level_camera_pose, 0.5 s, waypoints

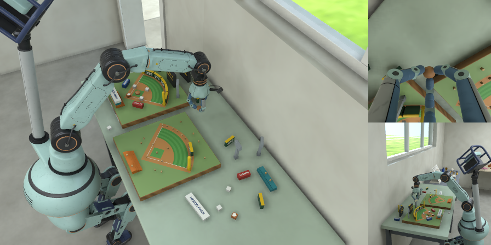R 61 1087 1093, 1 100 0, -64 1 -77, 23, tips 0 -20 146, 16 10 145, -16 10 145. Base. Camera 1154, -1 74 68, 100 1 0
R515772523501600500436501423023t500500500i500500500m500500500 B500500500

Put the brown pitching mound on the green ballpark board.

R486770485501600500441500419008t500502499i498499499m502499499
